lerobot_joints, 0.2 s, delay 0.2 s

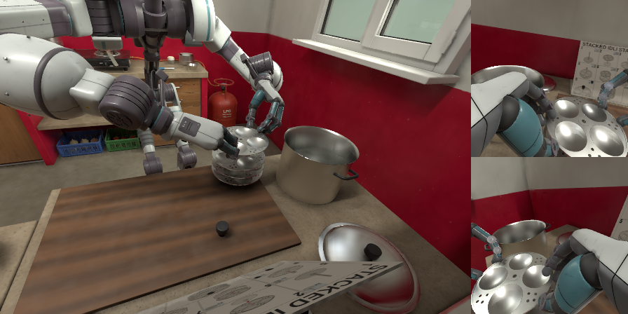R joints 117 47 -100 102 113 -25 18, 734 1 158, -27 60 -76, 85 51 10, 30, tips 22 32 153, 34 83 155, 9 83 154. L joints 48 48 -19 133 36 -68 77, 666 164 162, 26 -59 -76, -95 -28 -10, 31, tips 17 -31 153, 33 -83 154, 8 -81 153. Torso joints 406. Base. Camera 1163 -236 480, -68 45 -58, 50 86 8
{"right_j1.pos": 117.1, "right_j2.pos": 47.4, "right_j3.pos": -99.5, "right_j4.pos": 102.3, "right_j5.pos": 112.9, "right_j6.pos": -25.4, "right_j7.pos": 18.1, "right_grip.pos": 25, "right_thumb_x.pos": 21.6, "right_thumb_y.pos": 32.3, "right_thumb_z.pos": 153.4, "right_index_x.pos": 34.0, "right_index_y.pos": 82.9, "right_index_z.pos": 155.0, "right_middle_x.pos": 9.4, "right_middle_y.pos": 82.9, "right_middle_z.pos": 154.4, "left_j1.pos": 48.2, "left_j2.pos": 47.8, "left_j3.pos": -19.1, "left_j4.pos": 133.1, "left_j5.pos": 35.9, "left_j6.pos": -67.8, "left_j7.pos": 76.5, "left_grip.pos": 26, "left_thumb_x.pos": 16.9, "left_thumb_y.pos": -30.5, "left_thumb_z.pos": 152.6, "left_index_x.pos": 33.4, "left_index_y.pos": -83.2, "left_index_z.pos": 154.4, "left_middle_x.pos": 8.2, "left_middle_y.pos": -81.1, "left_middle_z.pos": 153.2, "t1.pos": 406.3, "forward.pos": 0.0, "left.pos": 0.0, "turn_left.pos": 0.0}

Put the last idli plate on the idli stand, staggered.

{"right_j1.pos": 116.5, "right_j2.pos": 46.4, "right_j3.pos": -99.2, "right_j4.pos": 101.4, "right_j5.pos": 113.3, "right_j6.pos": -26.8, "right_j7.pos": 17.0, "right_grip.pos": 25, "right_thumb_x.pos": 27.6, "right_thumb_y.pos": 34.4, "right_thumb_z.pos": 152.4, "right_index_x.pos": 34.0, "right_index_y.pos": 82.8, "right_index_z.pos": 155.0, "right_middle_x.pos": 10.8, "right_middle_y.pos": 86.6, "right_middle_z.pos": 156.2, "left_j1.pos": 46.5, "left_j2.pos": 46.6, "left_j3.pos": -19.1, "left_j4.pos": 132.7, "left_j5.pos": 34.4, "left_j6.pos": -66.1, "left_j7.pos": 77.5, "left_grip.pos": 25, "left_thumb_x.pos": 21.1, "left_thumb_y.pos": -32.7, "left_thumb_z.pos": 152.7, "left_index_x.pos": 33.4, "left_index_y.pos": -82.6, "left_index_z.pos": 154.6, "left_middle_x.pos": 9.1, "left_middle_y.pos": -83.7, "left_middle_z.pos": 154.3, "t1.pos": 406.4, "forward.pos": -0.1, "left.pos": 0.3, "turn_left.pos": 0.0}
